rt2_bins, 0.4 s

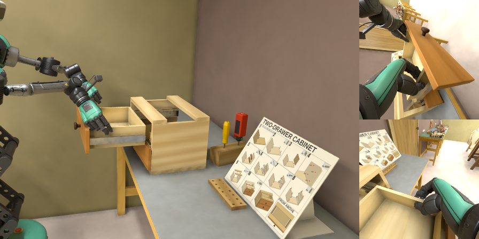R 533 -375 196, 55 5 -84, 8 -100 0, 4, tips 13 35 124, 22 54 126, 4 54 126, -10 43 56, -22 42 50. L 511 -99 197, 56 4 -82, -7 100 -1, 4, tips 16 -34 124, 26 -53 126, 6 -54 126, -10 -43 56, -22 -42 51. Base. Camera 414 -1664 646, 29 91 -30, 96 -29 5

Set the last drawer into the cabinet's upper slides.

0 141 130 129 127 126 129 255 128 128 128 128 128 128 129 128 128 128 128 128 128 128 128 142 129 129 128 126 128 255 128 128 128 128 128 128 128 128 128 128 128 128 128 128 128 128 128 128
